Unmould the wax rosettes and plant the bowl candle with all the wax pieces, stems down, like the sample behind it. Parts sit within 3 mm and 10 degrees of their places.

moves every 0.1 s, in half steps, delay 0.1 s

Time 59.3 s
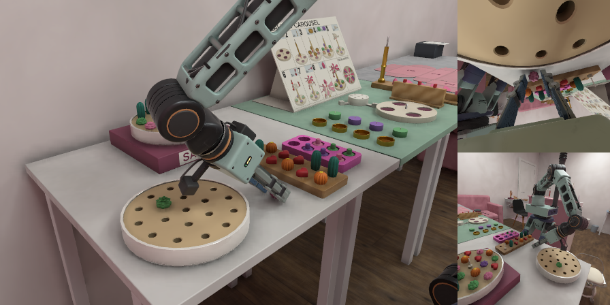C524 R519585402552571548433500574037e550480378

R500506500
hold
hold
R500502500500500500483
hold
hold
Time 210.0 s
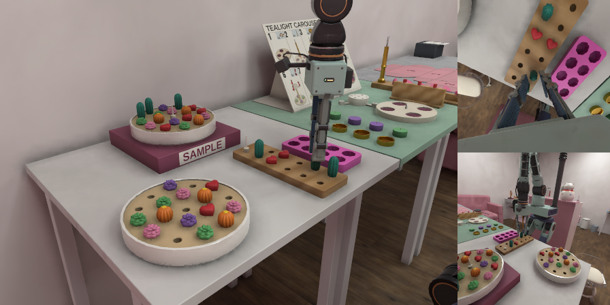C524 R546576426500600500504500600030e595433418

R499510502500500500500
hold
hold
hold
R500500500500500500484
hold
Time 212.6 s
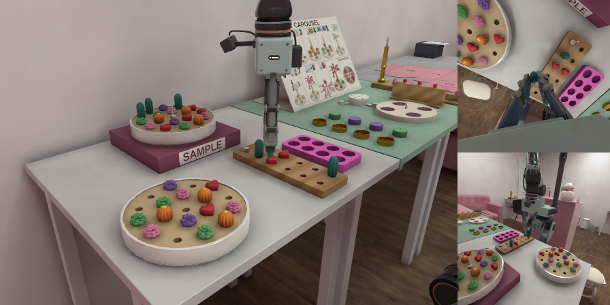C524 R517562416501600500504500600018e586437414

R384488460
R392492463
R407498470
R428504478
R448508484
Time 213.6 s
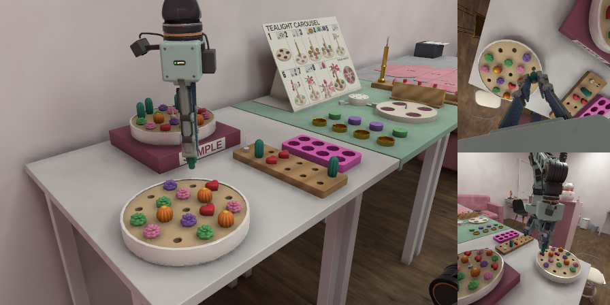C524 R482562403500600500504500600018e563458407

hold
hold
R500516500
R500534500
R500542500
R500538500
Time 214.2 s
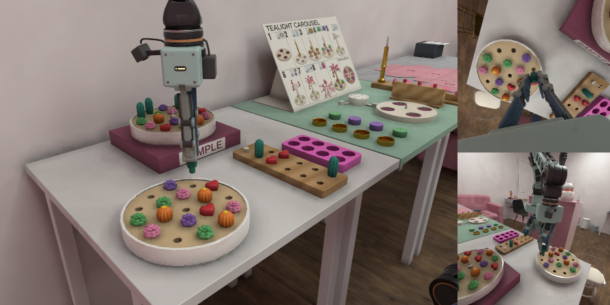C524 R482566403500600500504500600018e562460407

R500530500500500500500
R500520500
R500512500
R500510500
R500510500
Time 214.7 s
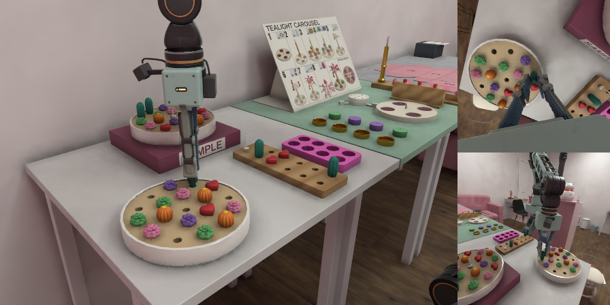C524 R482573403500600500504500600018e560463407

R500508500
hold
hold
hold
R500500500500500500510
R500500500500500500507
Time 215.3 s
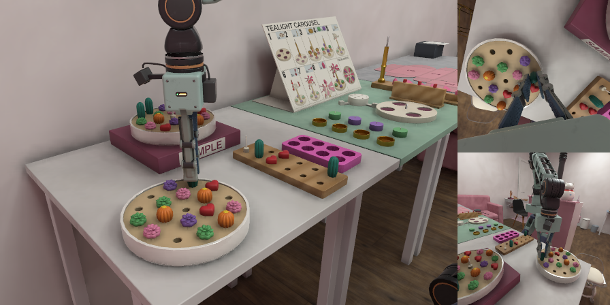C524 R482574403500600500504500600018e560464407

hold
hold
R500490500
R500472500
R512458511
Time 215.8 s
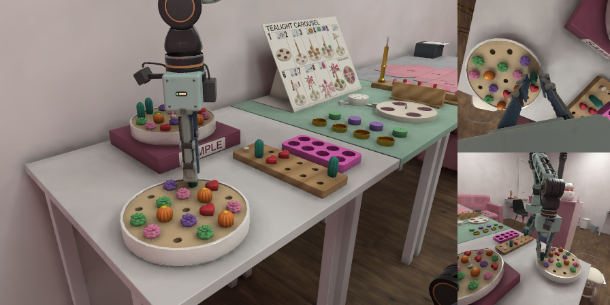C524 R482574403500600500503500600025e560464407

R529452532
R549460555
R568476578
R581490591e561458553
R584498593
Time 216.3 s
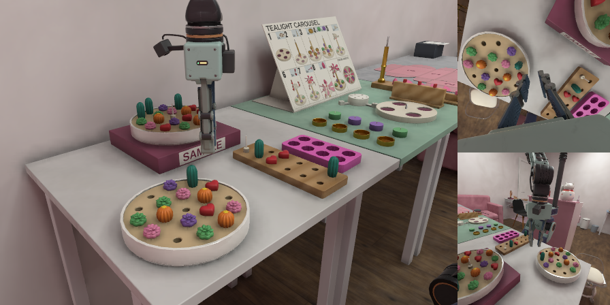C524 R492564415500600500504500600025e570452413

R582504589
R569510576
R557514563
R544516549
R529514532
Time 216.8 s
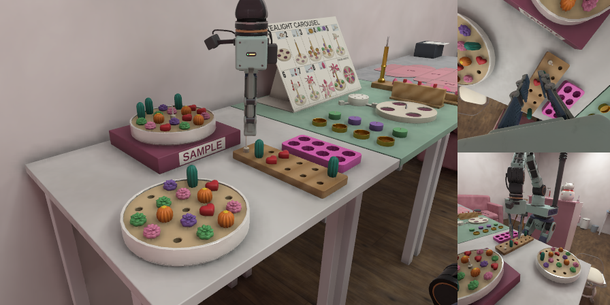C524 R512565437500600499504501600025e583445424

R516512516
R505508506
hold
hold
hold
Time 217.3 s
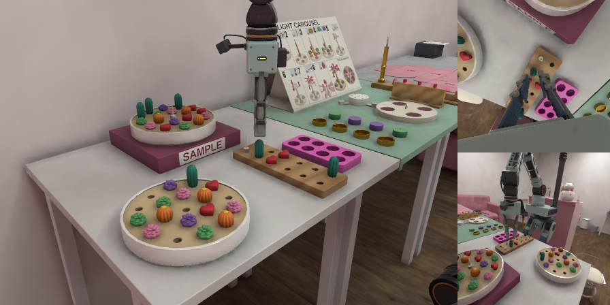C524 R517568442500600500504500600025e585445426

hold
hold
R500514500
R500528500
R501536498
R501534498
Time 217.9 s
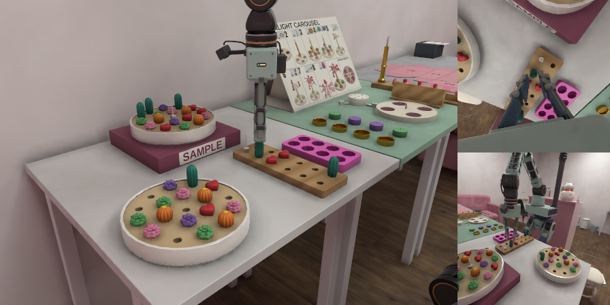C524 R517572442500600500504500600025e584447427

R500528500
R500522500
R500512500
hold
hold
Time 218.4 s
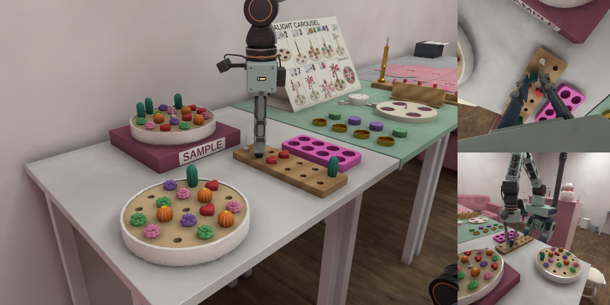C524 R517578442500600500504500600025e581450428

hold
R498500499500500500489
hold
R500500500
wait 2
R500500500500500500495
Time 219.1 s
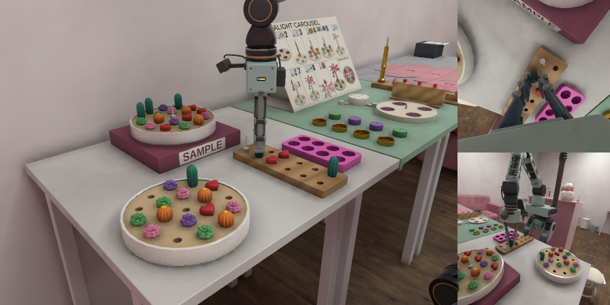C524 R517578442500600500504500600018e581450428

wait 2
R500482500
R495464497
R479454481
R458456462
R437460443
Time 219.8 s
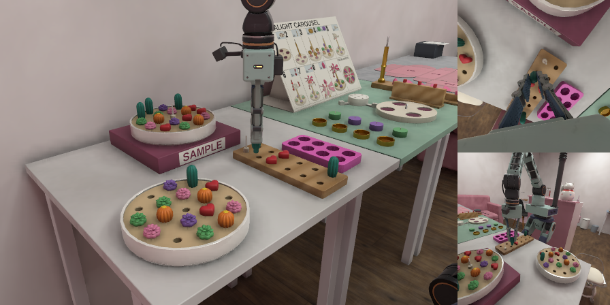C524 R514570439500600500504500600018e582447426

R424466431
R419474428
R419478428
R419480428
R418484425
